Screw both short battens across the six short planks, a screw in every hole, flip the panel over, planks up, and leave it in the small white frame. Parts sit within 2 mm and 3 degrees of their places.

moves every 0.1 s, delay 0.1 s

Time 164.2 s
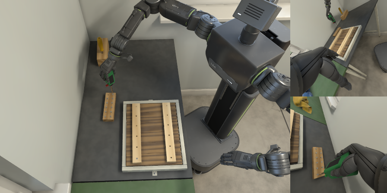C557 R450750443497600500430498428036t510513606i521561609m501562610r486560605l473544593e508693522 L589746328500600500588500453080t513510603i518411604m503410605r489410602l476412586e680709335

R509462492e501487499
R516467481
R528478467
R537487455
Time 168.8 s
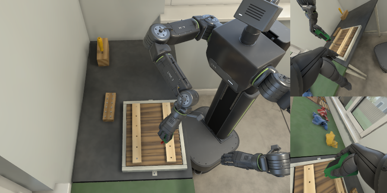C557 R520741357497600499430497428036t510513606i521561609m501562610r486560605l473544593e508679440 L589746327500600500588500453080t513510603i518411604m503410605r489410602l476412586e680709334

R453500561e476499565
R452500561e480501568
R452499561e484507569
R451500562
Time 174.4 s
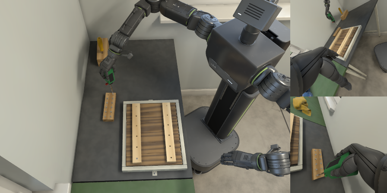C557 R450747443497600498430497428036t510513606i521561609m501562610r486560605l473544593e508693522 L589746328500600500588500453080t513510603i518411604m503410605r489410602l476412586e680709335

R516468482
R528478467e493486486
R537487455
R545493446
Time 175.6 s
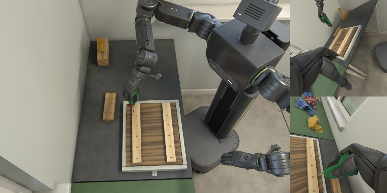C557 R484737401497600499430497428036t510513606i521561609m501562610r486560605l473544593e499681496 L589746328500600500588500453080t513510603i518411604m503410605r489410602l476412586e680709334

R549499442e499492432
R549499442e504493430
R550498442e509495429
R550498442e514496429
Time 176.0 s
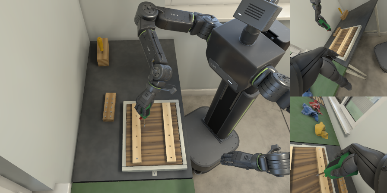C557 R499738382497600499430497428036t510513606i521561609m501562610r486560605l473544593e498678475 L589746327500600500588500453080t513510603i518411604m503410605r489410602l476412586e680709335

R550498442e519498430
R549498442e523500432
R549498443e528501434
R547498445
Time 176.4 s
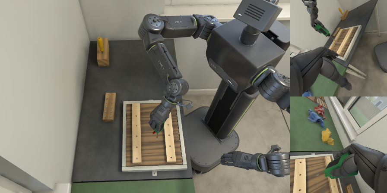C557 R514737364497600499430497428036t510513606i521561609m501562610r486560605l473544593e503677453 L589746327500600500588500453080t513510603i518411604m503410605r489410602l476412586e680709335

R545499449
R536503459e526515455
R526507471e518521467
R515507484
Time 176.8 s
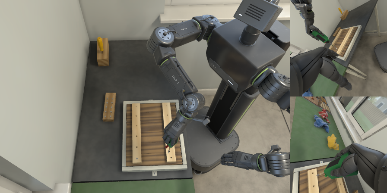C557 R528738348497600499430497428036t510513606i521561609m501562610r486560605l473544593e512679435 L590746327500600500588500453080t513510603i518411604m503410605r489410602l476412586e680709335

hold
hold
hold
hold
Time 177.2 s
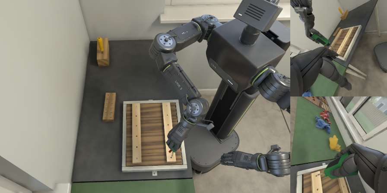C557 R530740345497600498430497428036t510513606i521561609m501562610r486560605l473544593e514683430 L589746327500600500588500453080t513510603i518411604m503410605r489410602l476412586e680709334

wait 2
R499498503
hold
R499498503
hold
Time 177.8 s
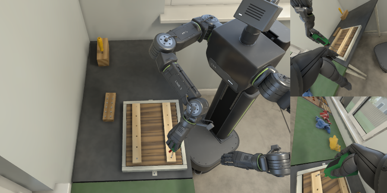C557 R530740345497600498430497428036t510513606i521561609m501562610r486560605l473544593e514683431 L589746327500600500588500453080t513510603i518411604m503410605r489410602l476412586e680709335

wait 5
R501502502
R501505502e499511498
R502509502e499517496
R501511502e498520497
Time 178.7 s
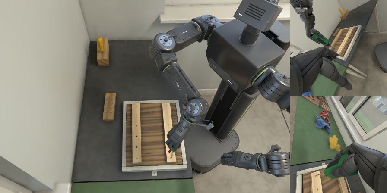C557 R530741345497600498430497428036t510513606i521561609m501562610r486560605l473544593e514684431 L590746327500600500588500453080t513510603i518411604m503410605r489410602l476412586e680709335

R501512502e499517497
R500512502e500512497
R501510502
R501508502
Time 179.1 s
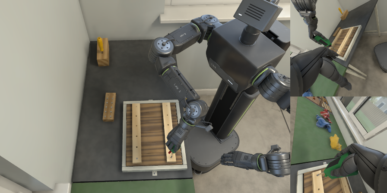C557 R530745345497600498430497428036t510513606i521561609m501562610r486560605l473544593e513690430 L589746327500600500588500453080t513510603i518411604m503410605r489410602l476412586e680709334

R501507502
R501507503e500511498
R501506503e499515499
Re499516499
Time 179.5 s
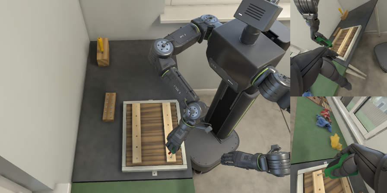C557 R530747345497600498430497428036t510513606i521561609m501562610r486560605l473544593e513691430 L590746328500600500588500453080t513510603i518411604m503410605r489410602l476412586e680709335

R500507502501501500500
hold
R500507502
R500508502
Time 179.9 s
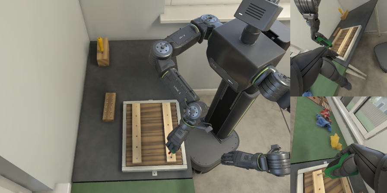C557 R530747345496600498430496428036t510513606i521561609m501562610r486561605l473544593e513694430 L590746328500600500588500453080t513510603i518411604m503410605r489410602l476412586e680709334

hold
R500507502
hold
hold
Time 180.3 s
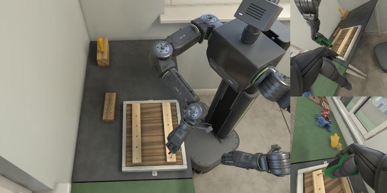C557 R531748345496600498430496428036t510513606i521561609m501562610r486561605l473545593e513695430 L590746328500600500588500453080t513510603i518411604m503410605r489410602l476412586e680709334

hold
hold
hold
hold
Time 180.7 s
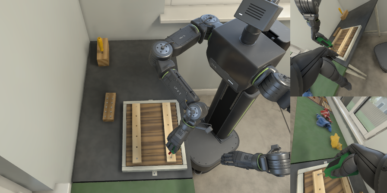C557 R531748345496600498430496428036t510513606i521561609m501562610r486561605l473545593e513695430 L590746328500600500588500453080t513510603i518411604m503410605r489410602l476412586e680709334

hold
hold
hold
hold
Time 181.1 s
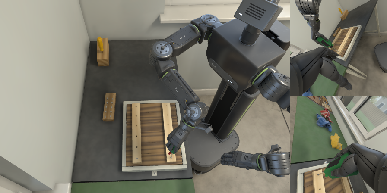C557 R531748345496600498430496428036t509513606i521561609m501562610r486561605l473545593e513695430 L590746328500600500588500453080t513510603i518411604m503410605r489410602l476412586e680709334

hold
R499507501
R498510501
R498511501
